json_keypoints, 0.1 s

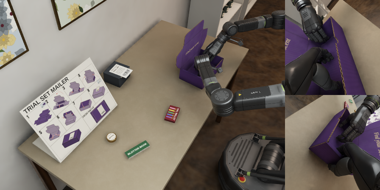R 549 -131 22, 29 -8 -95, 9 99 -6, 4, tips 15 40 123, 21 59 124, 4 60 124, -12 60 121, -27 62 109. L 545 32 17, 16 1 -99, -17 98 -2, 72, tips 14 -2 124, 21 -88 125, 4 -89 125, -13 -90 122, -27 -89 109. Base. Camera 170 1196 1089, 38 -57 -73, -83 -55 0
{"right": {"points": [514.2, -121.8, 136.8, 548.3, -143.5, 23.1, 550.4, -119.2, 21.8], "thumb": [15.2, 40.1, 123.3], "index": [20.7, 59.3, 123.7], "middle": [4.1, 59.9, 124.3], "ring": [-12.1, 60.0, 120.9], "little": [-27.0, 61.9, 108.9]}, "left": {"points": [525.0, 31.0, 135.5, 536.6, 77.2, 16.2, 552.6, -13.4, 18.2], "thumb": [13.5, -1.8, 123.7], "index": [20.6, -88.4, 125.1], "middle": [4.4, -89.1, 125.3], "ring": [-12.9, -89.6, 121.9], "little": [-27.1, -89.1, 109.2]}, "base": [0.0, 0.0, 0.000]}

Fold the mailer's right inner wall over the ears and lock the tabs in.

{"right": {"points": [501.3, -118.7, 128.2, 552.2, -141.2, 21.4, 554.3, -121.3, 20.1], "thumb": [17.2, 53.1, 118.3], "index": [20.7, 58.3, 123.7], "middle": [4.1, 58.8, 124.2], "ring": [-12.0, 58.6, 120.3], "little": [-27.1, 61.8, 108.9]}, "left": {"points": [524.3, 33.4, 124.3, 535.7, 76.9, 4.6, 550.7, -10.2, 7.0], "thumb": [14.8, -5.9, 124.3], "index": [21.4, -88.5, 125.3], "middle": [4.4, -89.3, 125.3], "ring": [-12.9, -89.3, 121.9], "little": [-27.7, -91.5, 108.1]}}
